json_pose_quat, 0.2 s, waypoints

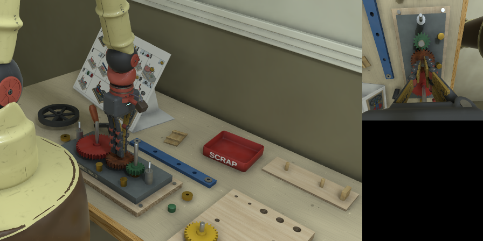R 460 35 103, 0 0 -100, -99 12 0, 10. Base. Camera -412 -665 823, 76 44 -48, 54 -84 8
{"arm": {"position": [0.460, 0.035, 0.103], "rotation": [0.002, 0.664, -0.747, 0.000], "gripper": 0.010}, "base": [0.000, 0.000, 0.000]}

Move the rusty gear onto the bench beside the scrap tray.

{"arm": {"position": [0.466, 0.027, 0.193], "rotation": [0.005, 0.665, -0.747, 0.000], "gripper": 0.000}, "base": [0.000, 0.000, 0.001]}
